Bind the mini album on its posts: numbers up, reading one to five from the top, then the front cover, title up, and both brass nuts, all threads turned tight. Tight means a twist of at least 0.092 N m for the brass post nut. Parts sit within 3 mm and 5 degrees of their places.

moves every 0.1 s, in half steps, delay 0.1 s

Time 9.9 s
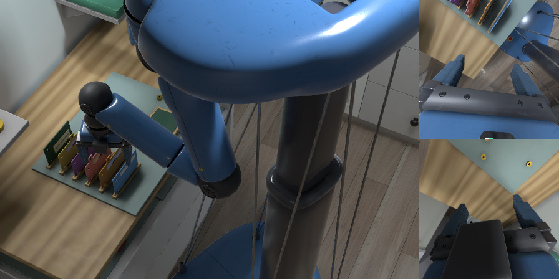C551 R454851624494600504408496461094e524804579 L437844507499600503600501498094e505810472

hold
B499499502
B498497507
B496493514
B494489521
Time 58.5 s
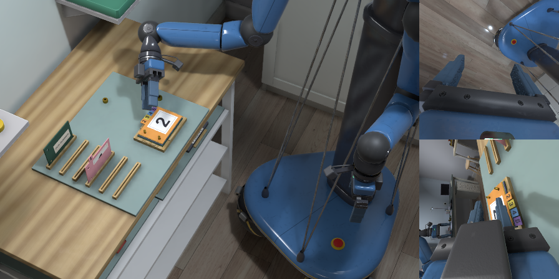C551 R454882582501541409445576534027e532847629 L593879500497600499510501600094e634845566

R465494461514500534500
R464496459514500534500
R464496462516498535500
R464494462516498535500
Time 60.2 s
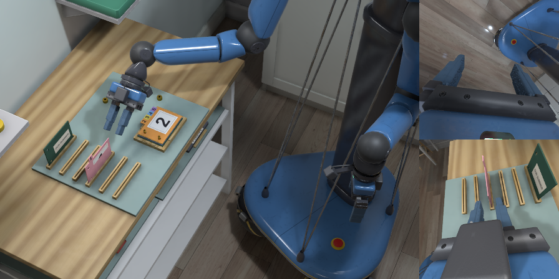C551 R430879558464559428410500545027e529846621 L593879500497600499510501600094e634845566

R485524470
R482530464
R484526469
R491516480
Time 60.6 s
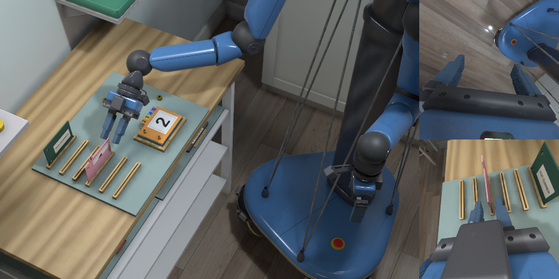C551 R428884552464559427410500544027e525845618 L593879500497600499510501600094e634845566

R496506491
hold
hold
R500500500500500500472
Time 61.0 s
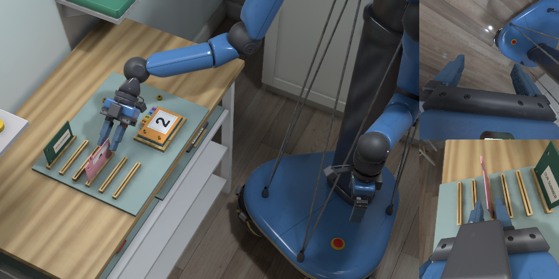C551 R426886549464559427410500545027e523844617 L593879500497600499510501600094e634845566

hold
hold
hold
hold
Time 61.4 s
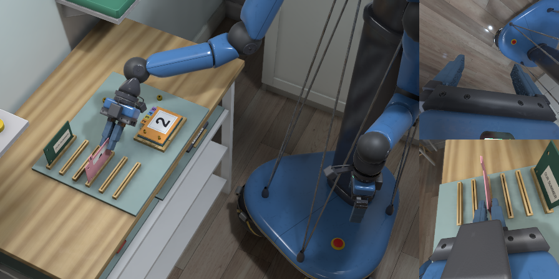C551 R426886549464559427410500545006e523844617 L593879500497600499510501600094e634845566

hold
hold
hold
R500490500
R500480500
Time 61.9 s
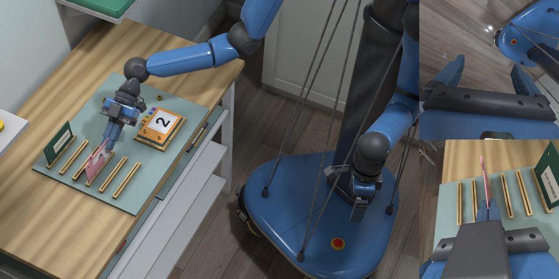C551 R426886549464559427410500545005e523844617 L593879500497600499510501600094e634845566

R500470500
R502464501
R509470508495502492500
R518478513490502482500
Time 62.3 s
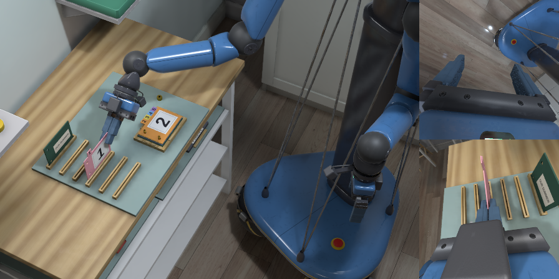C551 R427880550464559427411501545005e523844617 L593879500497600499510501600094e634845566

R522484518487502476500
R525488520485502470500
R529492522485502467500
R529494525483504466500
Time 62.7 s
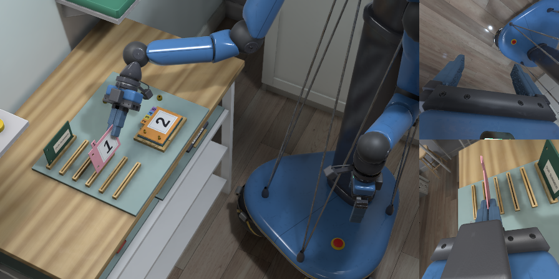C551 R432877554474557422414523545005e524844619 L593879500497600499510501600094e634845566

R532498529483502466500
R534500530483502466500
R534502532483502466500
R536502533484502465500
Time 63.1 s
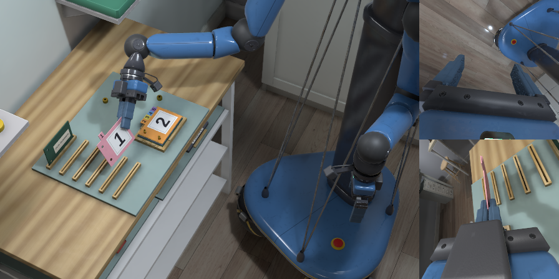C551 R439876560486552415425550543005e525845622 L593879500497600499510501600094e634845566

R536504533484500465500
R536506533486500466500
R535508535486500466500
R534508537487500464500
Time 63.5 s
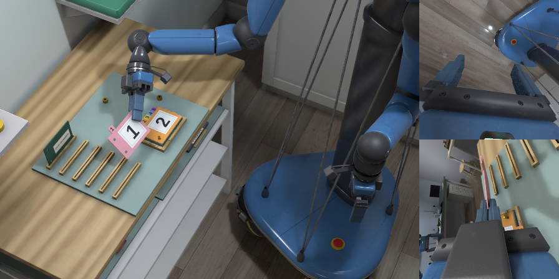C551 R447877567498543410441572536005e527846625 L593879500497600499510501600094e634845566

R534510537487502464500
R532510536487502464500
R530510535489500463500
R529510534491500464500
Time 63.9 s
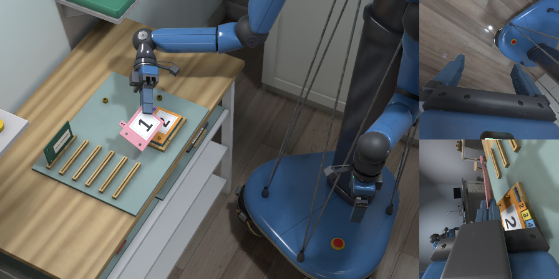C551 R453879575506534406461588529005e528846627 L593879500497600499510501600094e634845566

R527510533491502464500
R525510532491502464500
R524512531492502467500
R520512528494502471500
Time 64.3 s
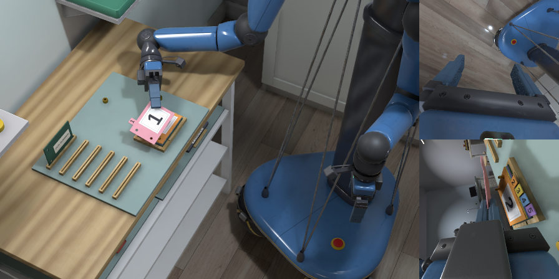C551 R459881582514524404487597523005e528846630 L593879500497600499510501600094e634845566

R516510524496500472500
R512508519497500477500
R508506510498500487500
hold
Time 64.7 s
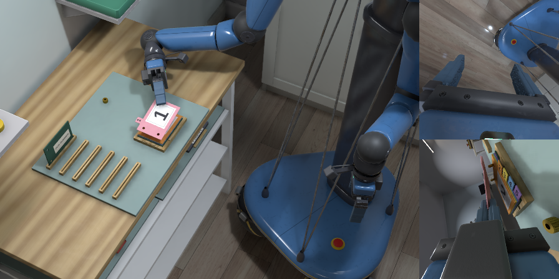C551 R463884588517517403508598519005e527845631 L593879500497600499510501600094e634845566

hold
R500500500
hold
R500504500498500499500
R500510500
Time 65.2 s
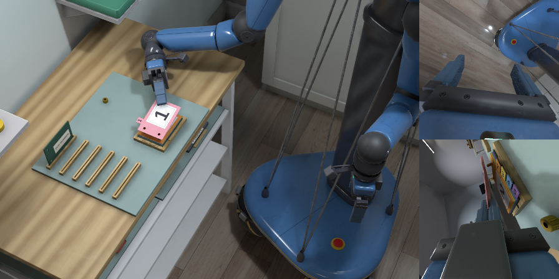C551 R463884588517517403509598518005e527845631 L593879500497600499510501600094e634845566

R500512500498500499500
R500510500
R500510500
R500510500500500500514
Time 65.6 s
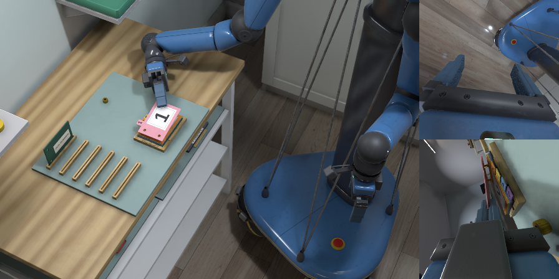C551 R463887588517515403510598517005e525845632 L593879500497600499510501600094e634845566

hold
hold
hold
hold
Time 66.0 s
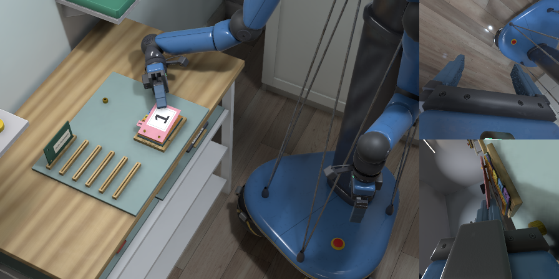C551 R463888588517515403510598517010e524845632 L593879500497600499510501600094e634845566

hold
hold
hold
R503500507
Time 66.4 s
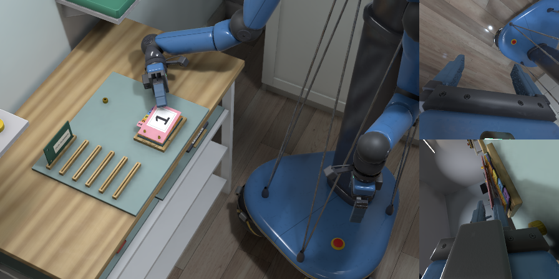C551 R463888588517515403510598517019e524845632 L593879500497600499510501600094e634845566

R506500513
R508500521
R511500525
R511500528
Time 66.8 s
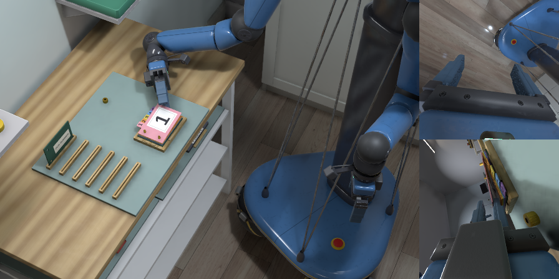C551 R465888591517515403510598517019e525845633 L593879500497600499510501600094e634845566

R510498527502500501500
R502490520504502512500
R492484509507502523500
R481482500508502530500
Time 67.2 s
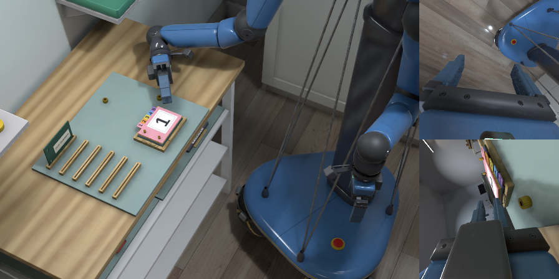C551 R466887596515518403504598519019e528846634 L593879500497600499510501600094e634845566

R474484493510504534508
R468486488514506534500
R464490483517506534500
R458492477517506534500
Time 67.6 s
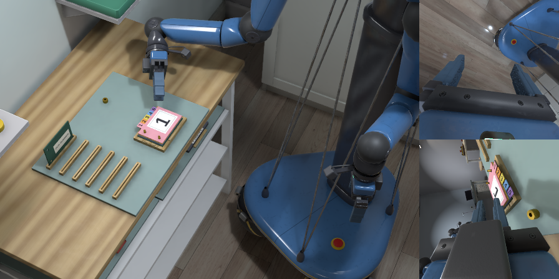C551 R460884594506531405481594529019e531847632 L593879500497600499510501600094e634845566

R453494474518508532500
R449494472518508532500
R445494471520508533500
R442496472521506531500
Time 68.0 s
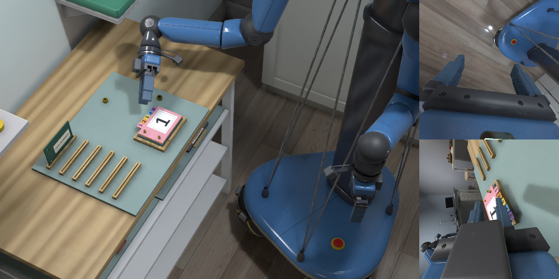C551 R449882588492544410460581543027e532847630 L593879500497600499510501600094e634845566

R440496471521506531500
R438496472521506531500
R437496474521504531500
R436496475521500531500
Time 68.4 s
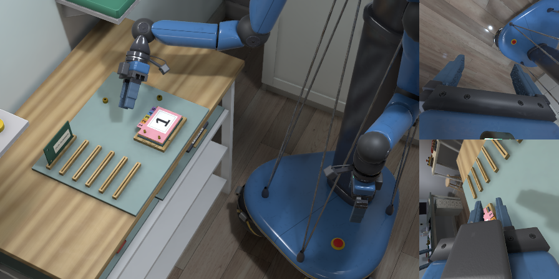C551 R436882582477554419445562556027e529846628 L593879500497600499510501600094e634845566

R435496477520496533500
R433496479520494533500
R434494481518490532500
R437492485516486531500
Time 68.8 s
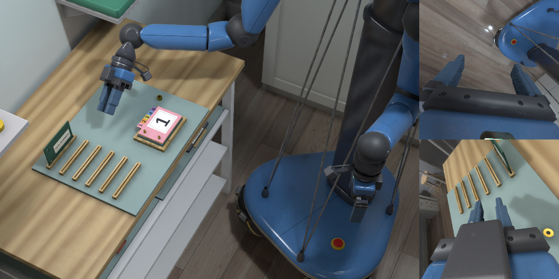C551 R423881578467558426432540562027e522844625 L593879500497600499510501600094e634845566

R440494487515482530500
R443494489513480529500
R448494490514480527500
R454496491513482524500
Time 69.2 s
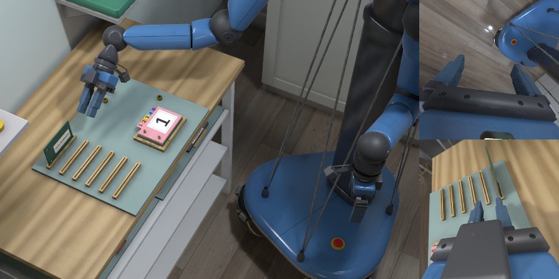C551 R408880574463559428417514553027e510839623 L593879500497600499510501600094e634845566

R462498493511482521500
R477498496504490512500
hold
R502500501500500500500
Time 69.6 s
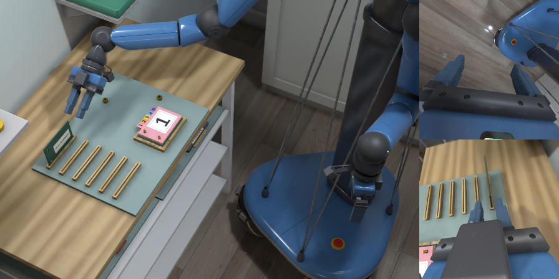C551 R401879573464558427411500545027e501833622 L593879500497600499510501600094e634845566

hold
R500500500
R495506492
R491514483
